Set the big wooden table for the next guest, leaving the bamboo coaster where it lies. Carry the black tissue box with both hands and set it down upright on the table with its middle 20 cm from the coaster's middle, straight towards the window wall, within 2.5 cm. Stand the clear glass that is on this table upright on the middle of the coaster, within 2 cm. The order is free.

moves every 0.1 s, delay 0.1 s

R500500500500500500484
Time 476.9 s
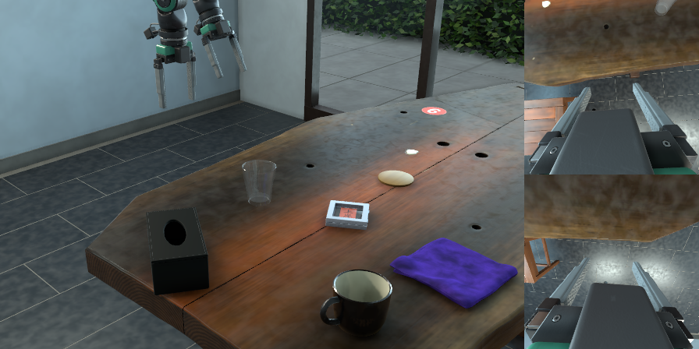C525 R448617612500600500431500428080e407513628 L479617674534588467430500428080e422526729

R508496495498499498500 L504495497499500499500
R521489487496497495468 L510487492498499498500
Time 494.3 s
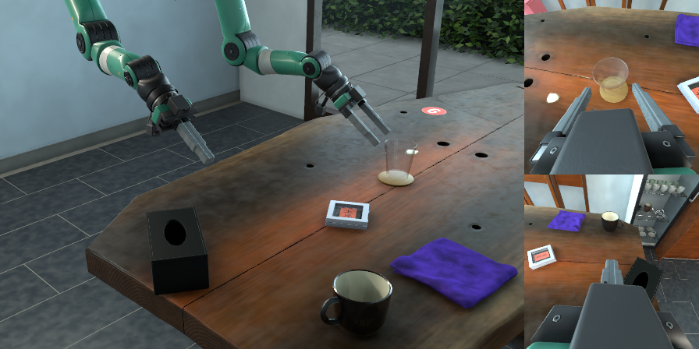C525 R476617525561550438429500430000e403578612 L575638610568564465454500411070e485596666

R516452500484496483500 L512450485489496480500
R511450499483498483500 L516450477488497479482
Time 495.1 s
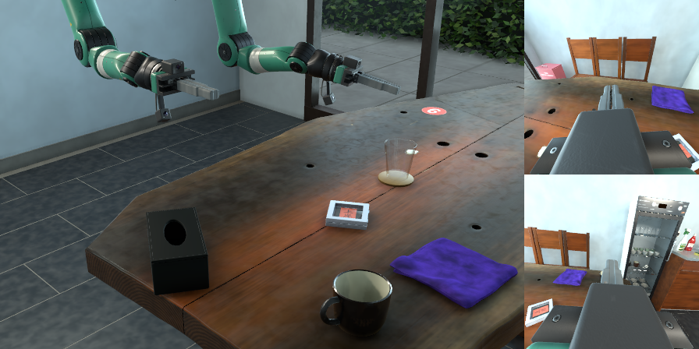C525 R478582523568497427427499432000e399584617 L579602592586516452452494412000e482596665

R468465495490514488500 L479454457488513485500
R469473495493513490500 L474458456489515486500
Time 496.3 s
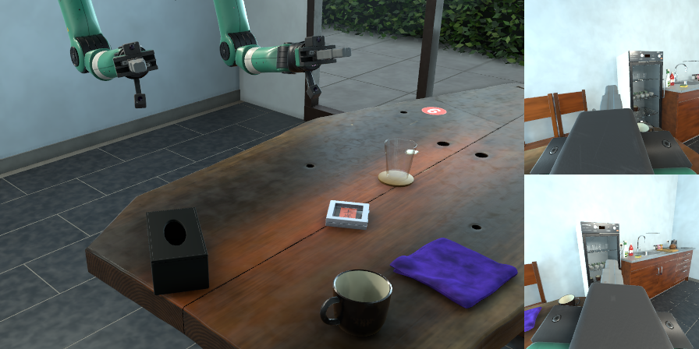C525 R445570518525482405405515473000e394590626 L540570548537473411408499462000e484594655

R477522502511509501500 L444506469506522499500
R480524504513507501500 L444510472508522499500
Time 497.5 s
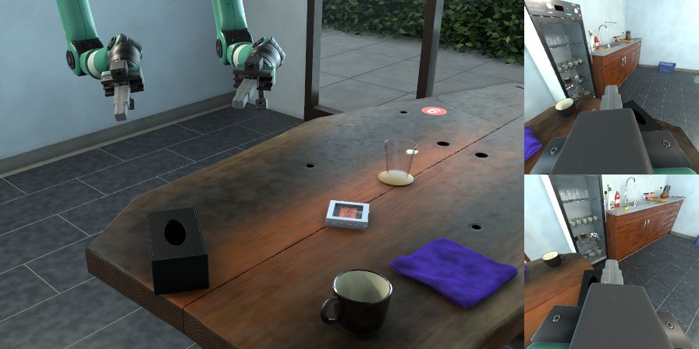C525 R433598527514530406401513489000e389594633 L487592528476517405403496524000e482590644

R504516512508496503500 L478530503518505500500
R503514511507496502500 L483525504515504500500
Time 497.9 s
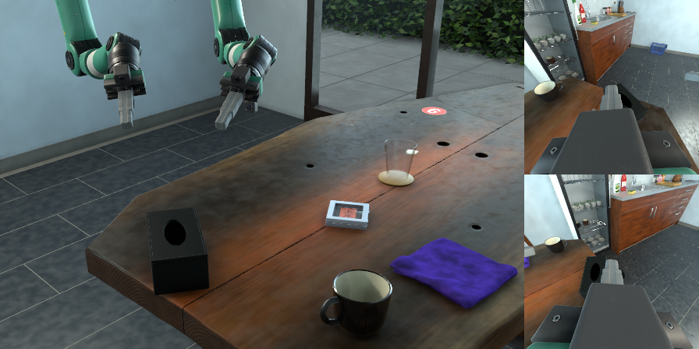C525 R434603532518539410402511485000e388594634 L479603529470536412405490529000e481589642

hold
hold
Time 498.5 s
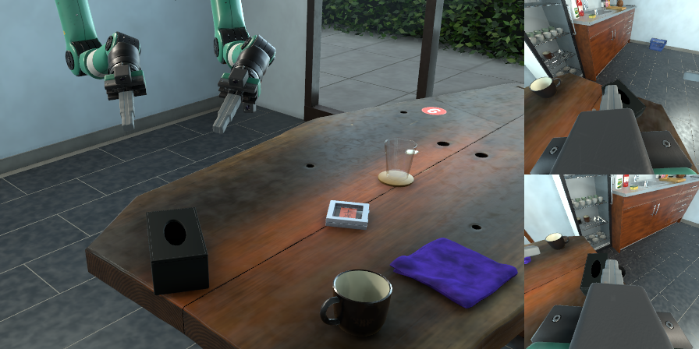C525 R435604532519541411402510484000e388594634 L479604529470539413405490529000e481588641

B514472526
B520460537
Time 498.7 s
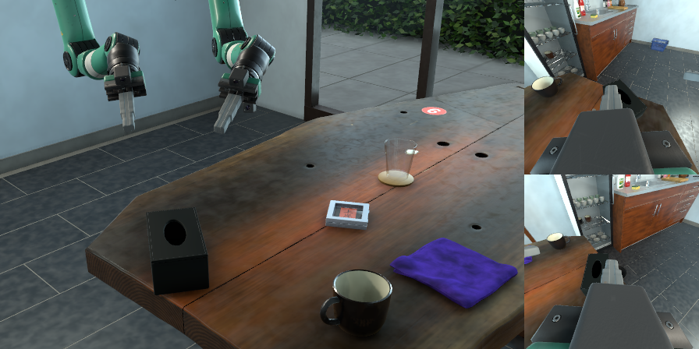C525 R435604531521541411402510482000e386594632 L479604529472539412404490526000e479588640

B525451546
B529445552
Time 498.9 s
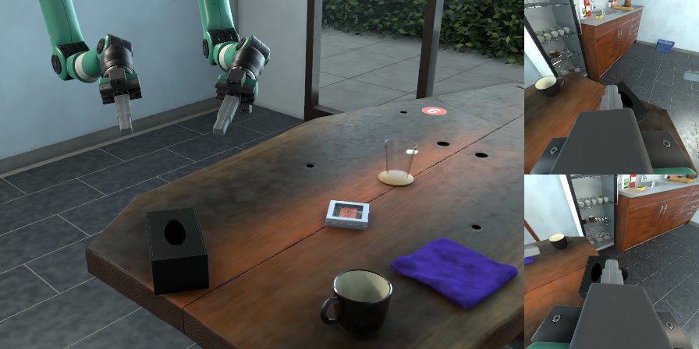C525 R435604525526541413403510477000e381594625 L479604526477539411403490521000e474588638

B530443554
R500499499 B529445552
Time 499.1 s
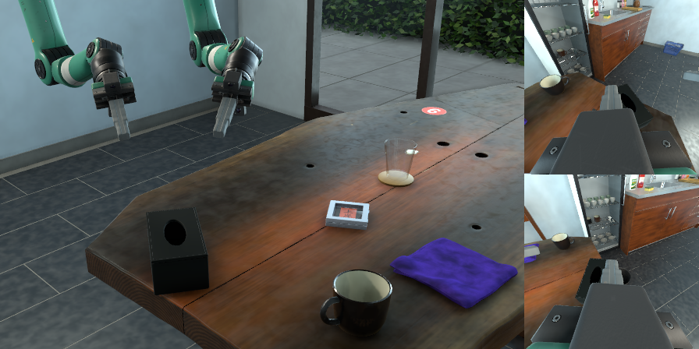C525 R435604518532541415405510469000e375594614 L479604522484539409401490514000e466588634

B526451546
B520459538
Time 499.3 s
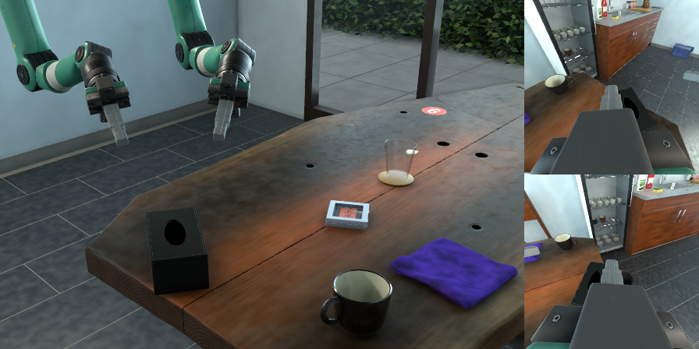C525 R436604511538541417408510462000e369594603 L480604518490539408401490506000e459588629

B512470527
B505484515
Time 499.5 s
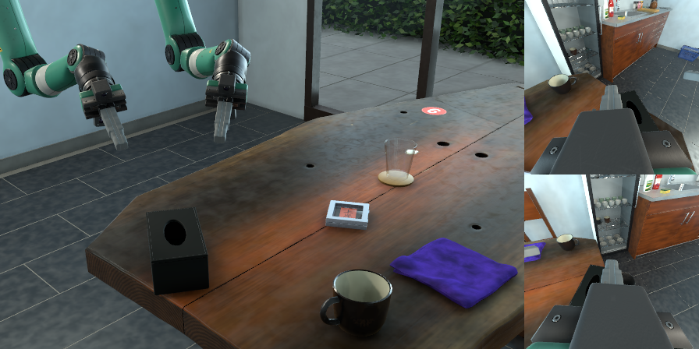C525 R437604506543541419410510458000e365594593 L480604515495539408401490501000e453588624

hold
hold
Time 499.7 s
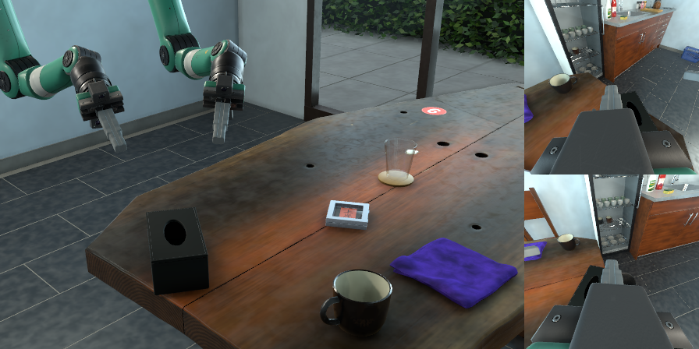C525 R437604505544541420411510456000e363594589 L480604515497539408401490499000e450588623

hold
hold
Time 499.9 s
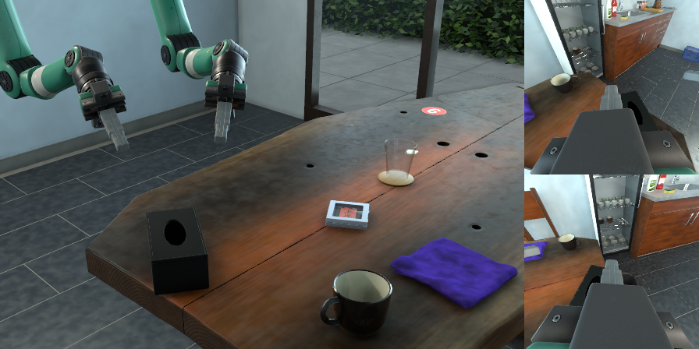C525 R438604506544541420411510456000e363594589 L481604516497539408401490500000e450588623

hold
L500500500
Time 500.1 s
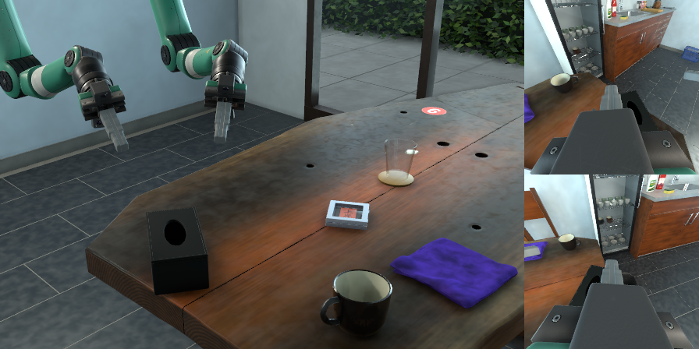C525 R438604506544541420411510456000e363594590 L481604516496539408401490500000e450588623

hold
hold
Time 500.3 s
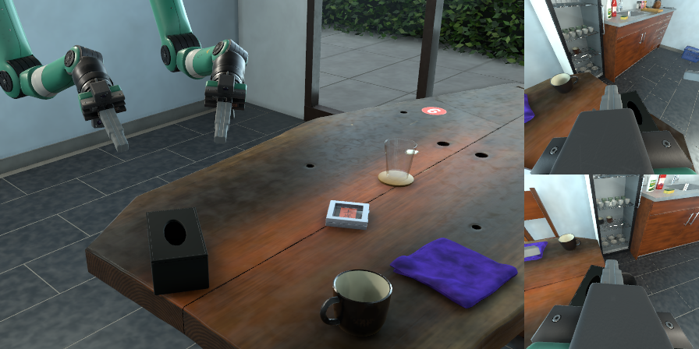C525 R438604506544541420411510456000e363594590 L481604516496539408401490500000e450588623

hold
R500504500e500504500 L500504500e500504500
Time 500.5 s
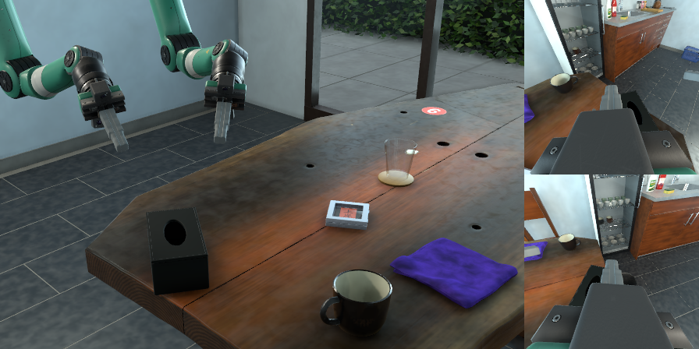C525 R438604506544541420411510456000e363594589 L481604516496539408401490500000e450588623

R500510500e500510500 L500510500e500510500
R500519500e500518500 L500518500e500518500
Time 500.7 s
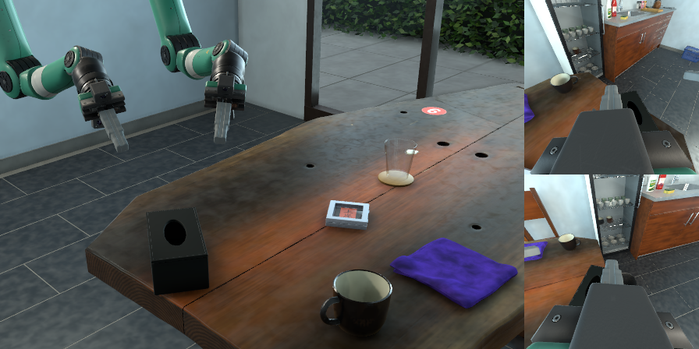C525 R438605505544541420411510456000e363594589 L481605515496539408401490500000e450589623

R500525500e500523500 L500525500e500523500
R500531500e499526501 L500531500e500526501
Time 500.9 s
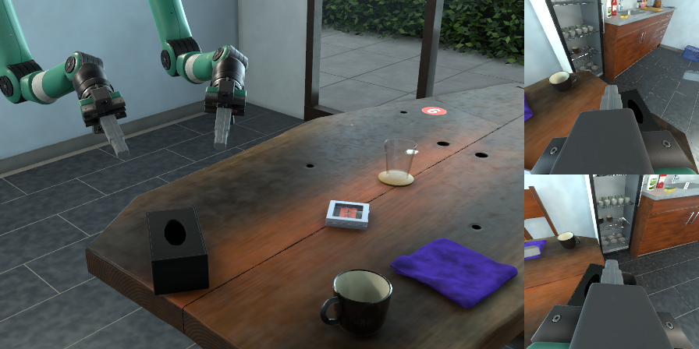C525 R438608506544541420411510456000e363597589 L480608516496539408401490500000e450591623

R500530500e499526501 L500530500e500526501
R500528500e499526501 L500528500e500526500
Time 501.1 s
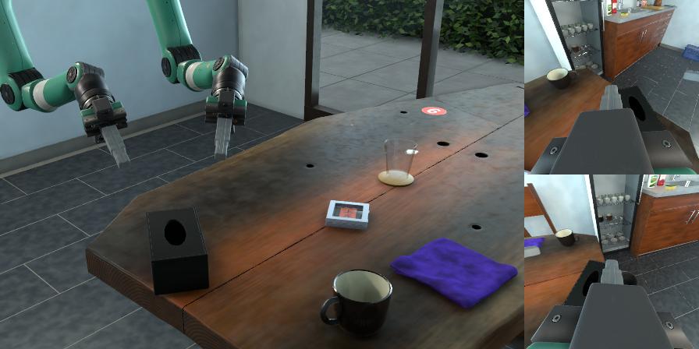C525 R438614505544541420411510456000e363602590 L481614515497539408401490500000e450596623

R500524500e500526500 L500525500e500526500
R500526500e500526500 L500526500e500526500
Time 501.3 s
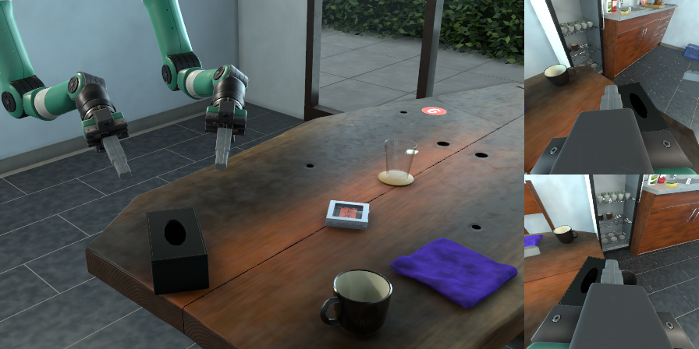C525 R438619506544541420411510456000e363606590 L481619516496539408401490500000e450600623

R500526500e500526500 L500526500e500526500
R500526500e500526500 L500526500e500526500
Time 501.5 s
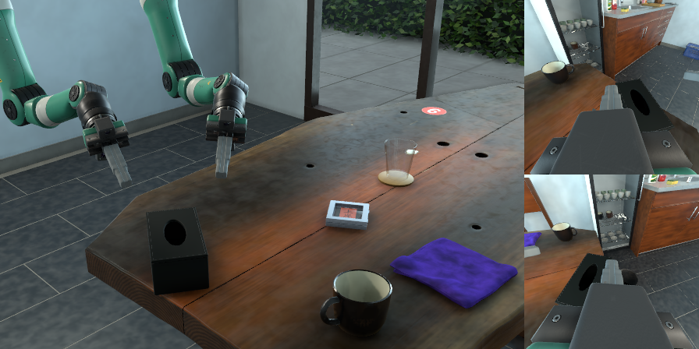C525 R438623506544541420411510456000e363611590 L481623516497539408401490500000e450605623

R500526500e500526500 L500526500e500526500
R500525500e500526500 L500525500e500526500
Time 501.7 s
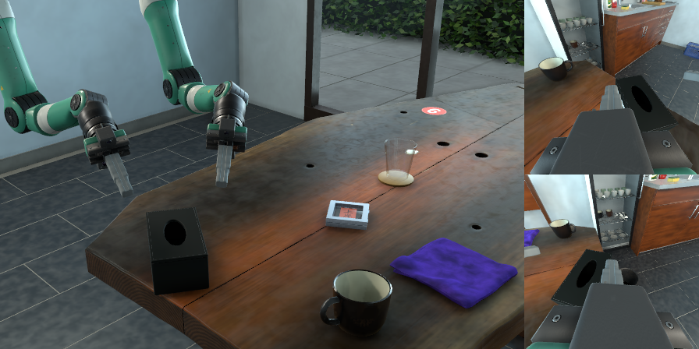C525 R438628506544541420411510456000e363615590 L481628516496539408401490500000e450610623

R500524500e500526500 L500524500e500526500
R500525500e500526500 L500525500e500526500
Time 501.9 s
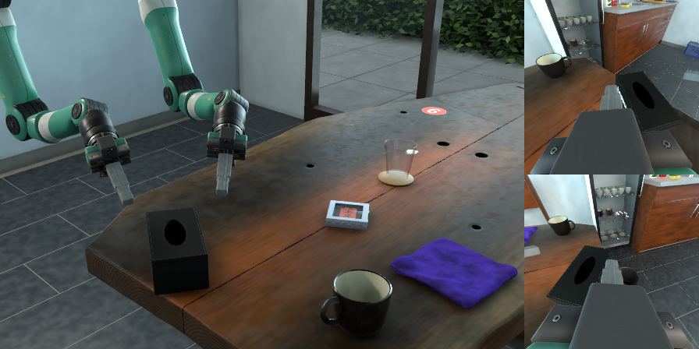C525 R438633506544541420411510456000e363620590 L481633516496539408401490500000e450614623

R500523500e501526500 L500524500e500526500
R500519500e501525499 L500519500e500525499
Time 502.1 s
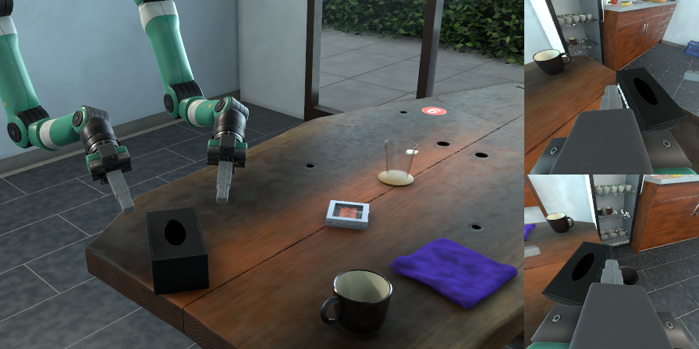C525 R438636506544541420411510456000e363625590 L481636516497539408401490500000e450619623

R500511500e501517499 L500511500e500517499
hold
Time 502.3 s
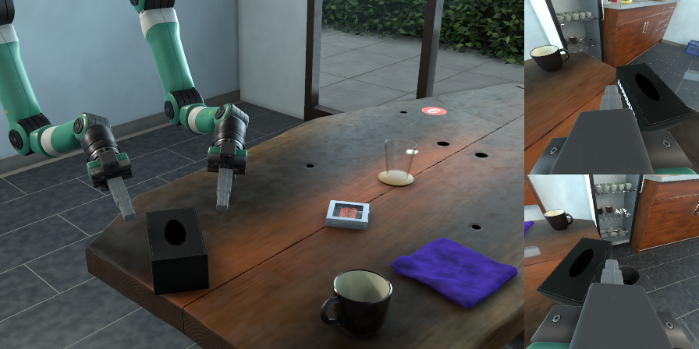C525 R437640506544541420411510456000e363629590 L480640516496539408401490500000e450624623

hold
hold
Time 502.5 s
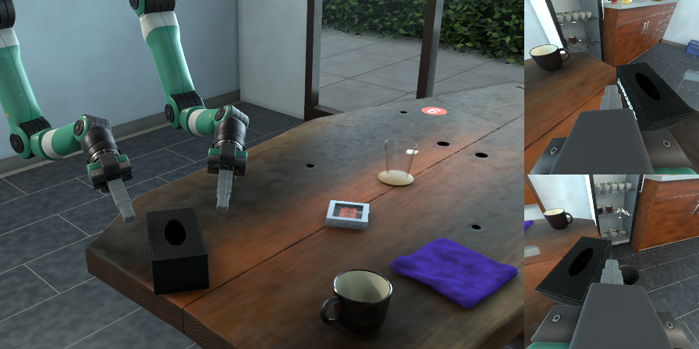C525 R438641506544541420411510456000e363631589 L481641516497539408401490500000e450626623

hold
R500502500 L500502500501500500500
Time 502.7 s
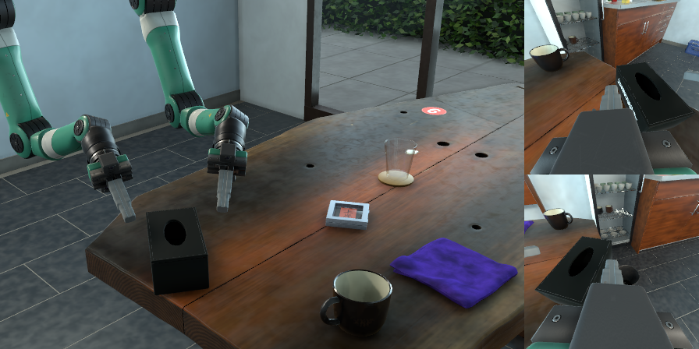C525 R438641505544541420411510456000e363631589 L481641515496539408401490500000e450626623

R500506501503500501500 L497507500505501501500
R500512501507501501500 L495512499509502502500
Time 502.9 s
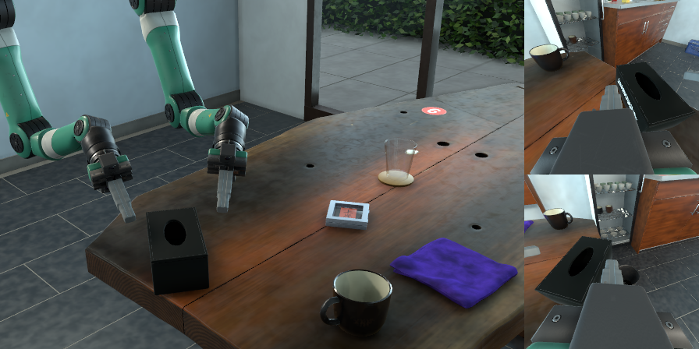C525 R438641506544541420411510456000e363631589 L481641516496539408401490500000e450625623

R501517503510501502500 L492517499514502504500
R501520504511501503500 L493519500517501504500
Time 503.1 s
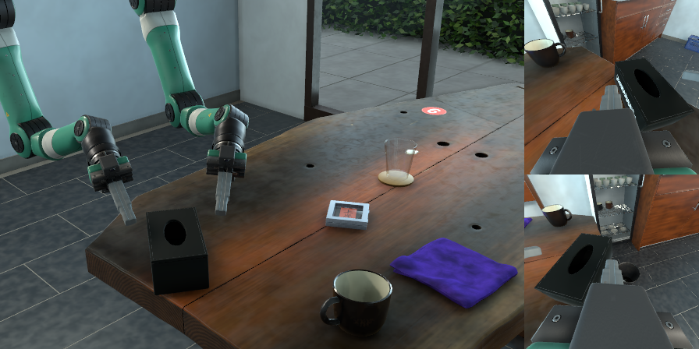C525 R438643506543545422410512457000e363631589 L479644515495545411401488500000e451625622

R502520505511500503500 L493519502518500504500
R502519505511500503500 L494519504518500504500
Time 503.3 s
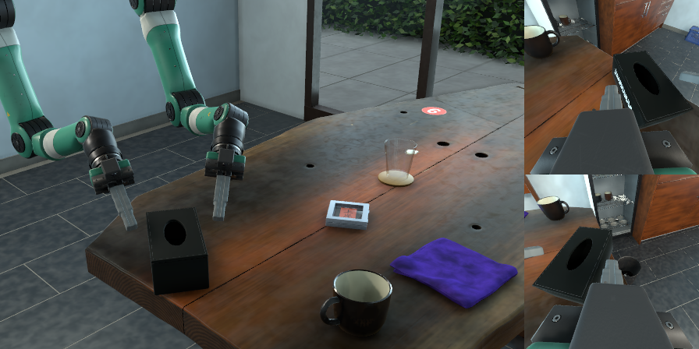C525 R438647507542551425410513458000e364631588 L478647515493554416401486499000e451623619

R504518504510500502500 L494518504516499503500
R506517505509500502500 L493517503514499503500
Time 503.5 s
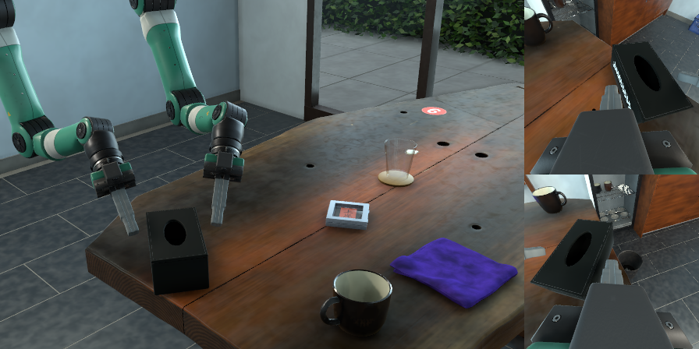C525 R438649507541555428410514459000e366630587 L477649516492560421401484498000e452621617

R507515504507500501500 L492515501512499502500
R507513503505500501500 L492513500509500502500
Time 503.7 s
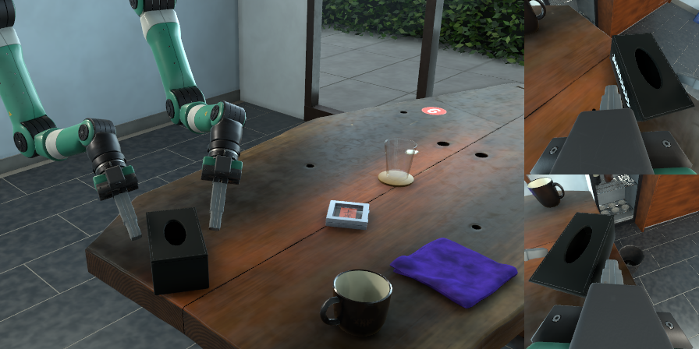C525 R439653508540561431410515460000e367629586 L476653517491568427402482495000e452620614

R509508502 L490508498
R512503503 L488505498
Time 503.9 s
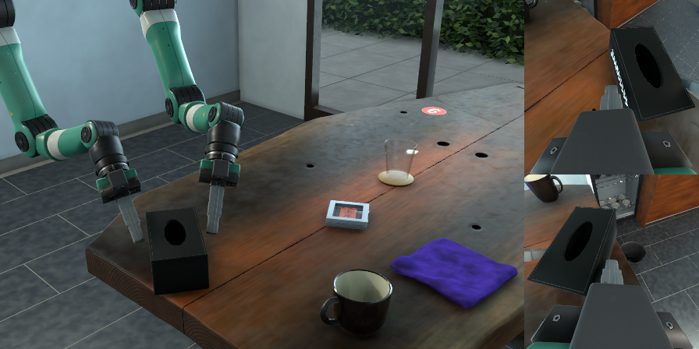C525 R440655509540563433409516461000e368629585 L474655516490572431402481494000e452619612

R512501503 L488501498
R510500503 L490500498
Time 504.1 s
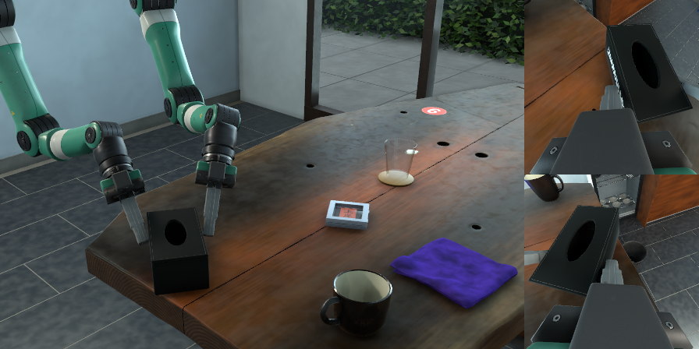C525 R443656509540563433409516461000e369628585 L472656516490572432402481494000e452618612

L492500498
hold
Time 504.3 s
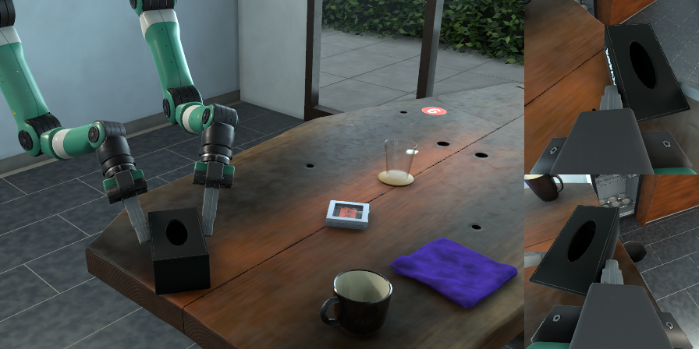C525 R443656509539563433409515462000e370628585 L472656516491573432402482493000e451619612

R506500502501498499500
hold
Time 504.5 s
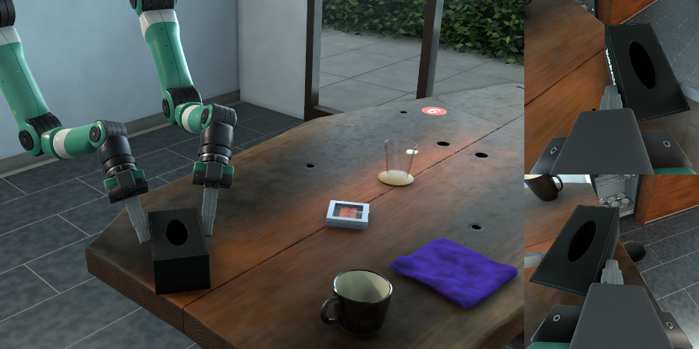C525 R443656509538563433409515462000e371628585 L472656516492573432402483493000e451619612

hold
R506489502 L493489498
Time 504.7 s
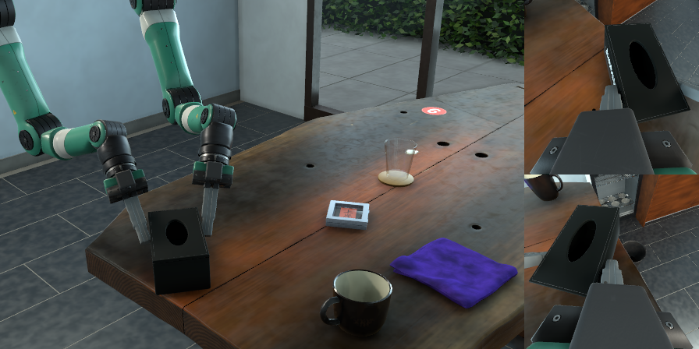C525 R443656509538563433409515462000e371628585 L472656516492573432402483493000e451619612

R505478504501499498500 L492478499500503502500
R502469509500503496500 L490469499500509502500
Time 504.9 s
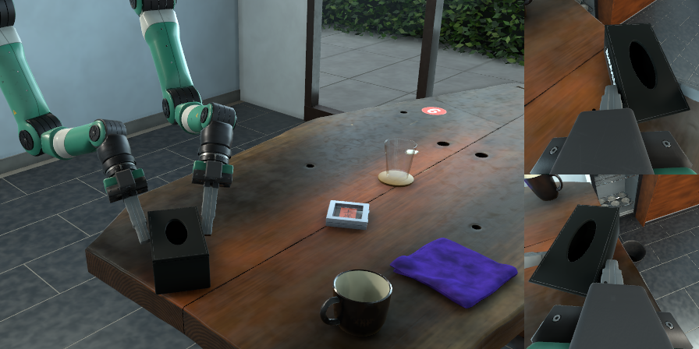C525 R443654509538564433409515462000e371628585 L472654516492573432402483493000e451619612

R499469516501507495500 L487469501500516502500
R496477523500511493500 L484477502499521502500
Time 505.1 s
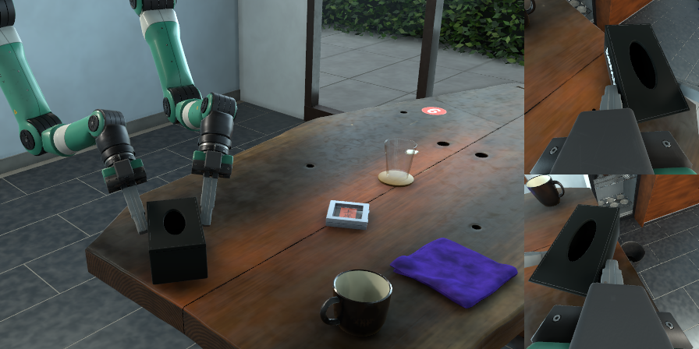C525 R442649511537563432408516465000e371627584 L471649516489573433402483497000e451618611

R494485526500513492500 L482486503499524502500
R494492526499513491500 L480494503499525502500
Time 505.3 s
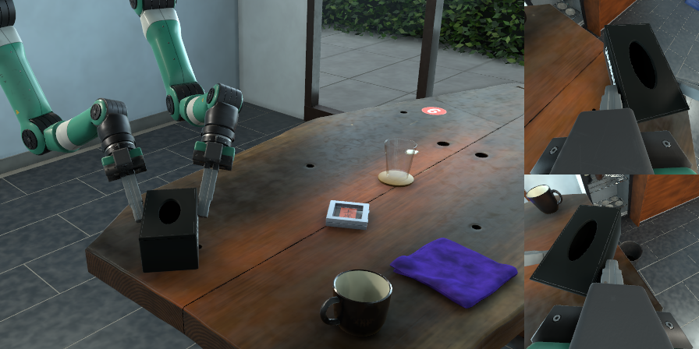C525 R440645515533563429406519472000e372628586 L470645517482573434402483509000e454616609

R494495525499513491500 L479497504500526502500
R496497524499513492500 L478498504500525502500
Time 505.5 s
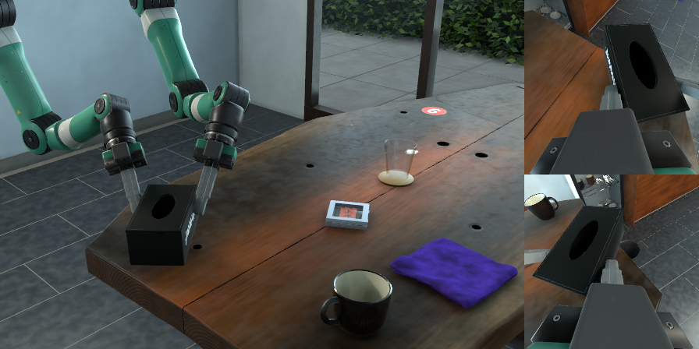C525 R438644519529561426404523481000e371629589 L467644517473573437404483522000e456613607

R496498524498514492500 L478498504500525502500
R497498523498514492500 L476499504500525502500
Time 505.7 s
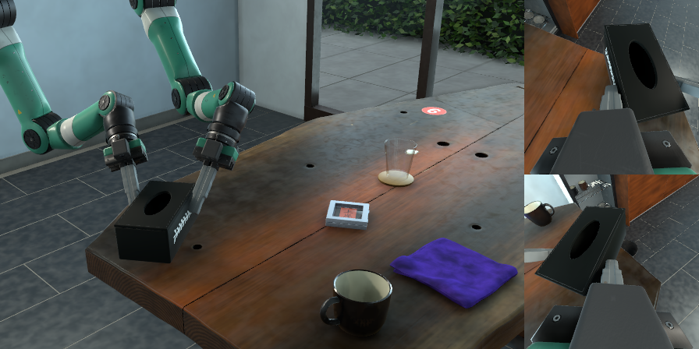C525 R436644524525560424404526490000e370630592 L465644518464573442408483535000e458611605

R497498522497514492500 L475500504501526502500
R498498520497513492500 L475500504501525502500
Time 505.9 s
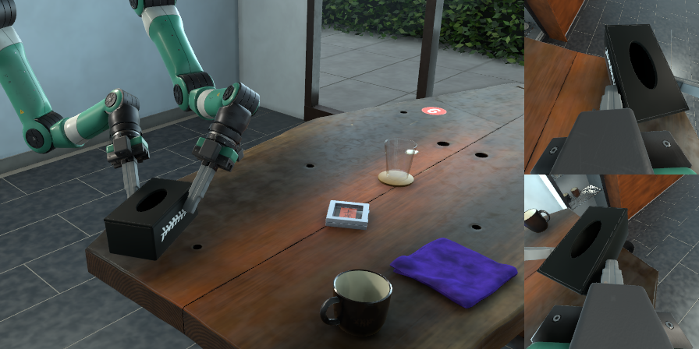C525 R434644528519558421405530499000e370630594 L462643518457573447414483548000e460607603

R498499517496512493500 L476500505501524502500
R499499514496510494500 L478500506501521502500
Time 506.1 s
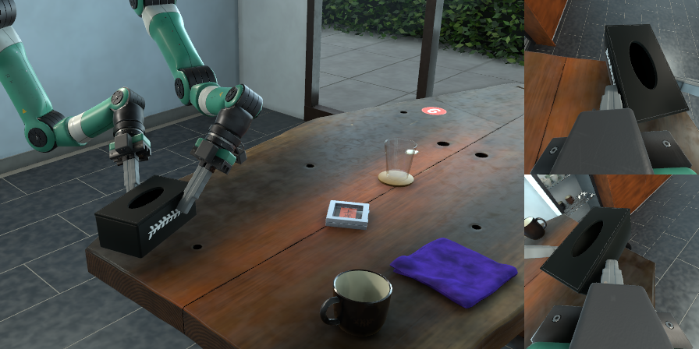C525 R433644532514556418406534507000e370630596 L459643518450573454421483559000e461602600

R500499510497508495500 L480501506501517502500
R503498505498505497500 L485501505501511502500
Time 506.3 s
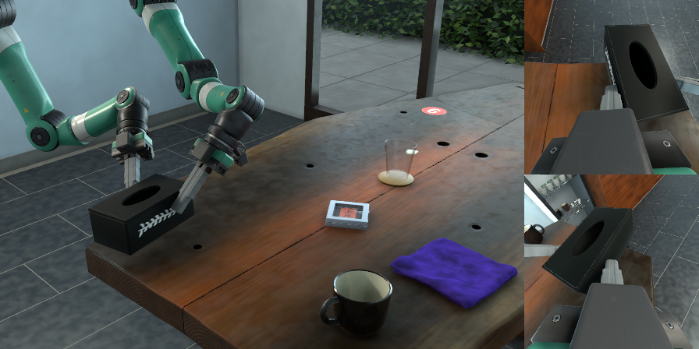C525 R432644535510554416408536513000e370630598 L456643519445573460429484568000e462598597

hold
R505498498
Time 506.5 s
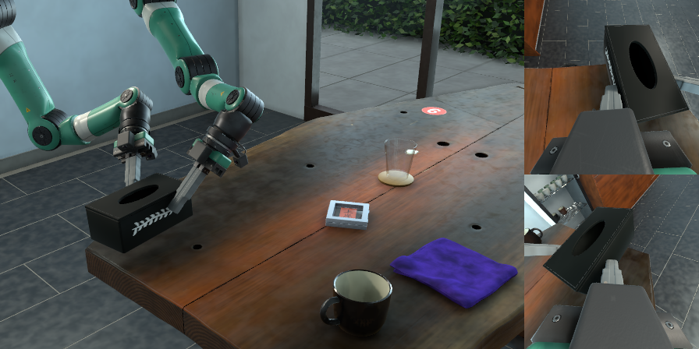C525 R431644536507554416409537516000e371630599 L455643519443573463432484572000e462594595

hold
hold
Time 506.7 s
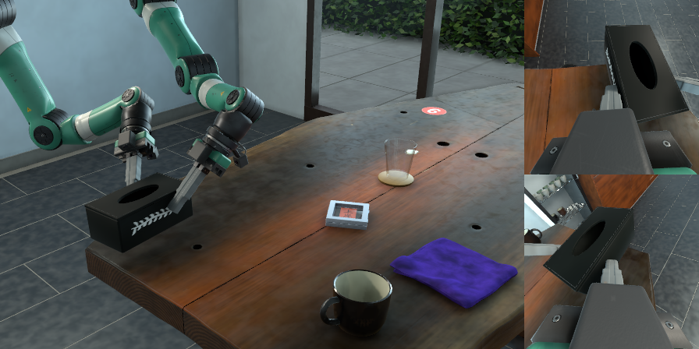C525 R432644536507554416409537516000e372630599 L455643519443573463432484572000e462594595

B499502500
B498506500
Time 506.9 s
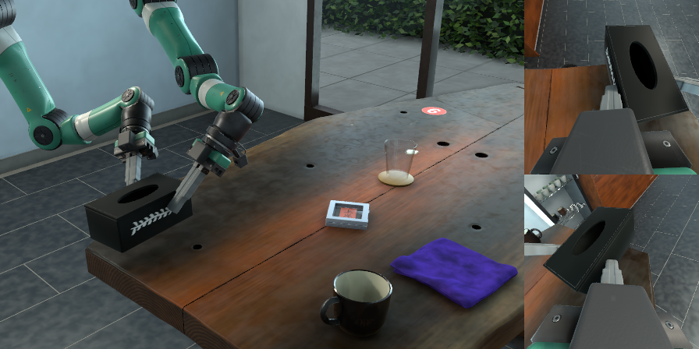C525 R431644537507554416409537516000e372630599 L455643519443573463432484572000e462594595

B497511499
B495517499
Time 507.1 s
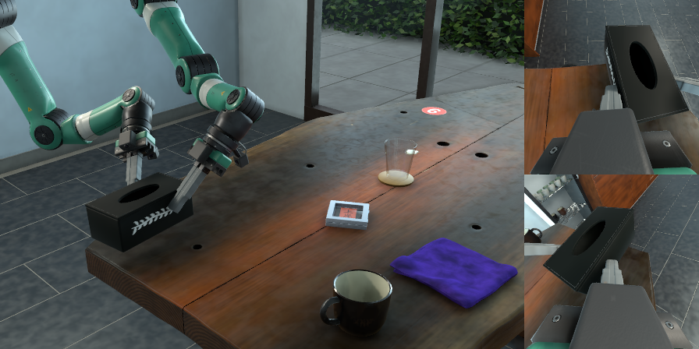C525 R432644537507554416409537516000e372630600 L456643520443573463432484572000e463594595

B493524498
B491531498
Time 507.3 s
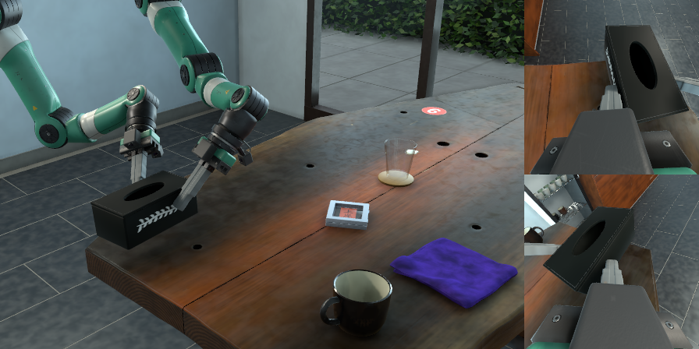C525 R435644540507554416409537517000e374630602 L458643522443573463432484572000e465594597

B490536498
L494501505 B488541498
